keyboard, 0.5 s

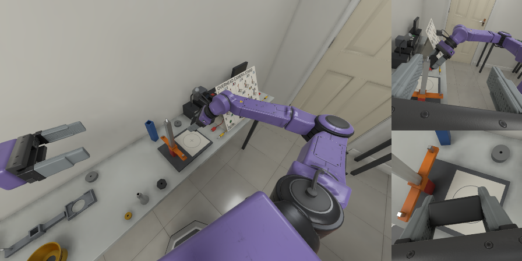R -15 474 458, -61 78 18, 28 0 96, 60. L -272 242 184, 81 7 58, 58 -8 -81, 94. Base. Camera 659, 0 75 66, 100 0 0

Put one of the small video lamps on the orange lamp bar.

R> a30 f7 w4 q13 x10 B 0 0 -0.1
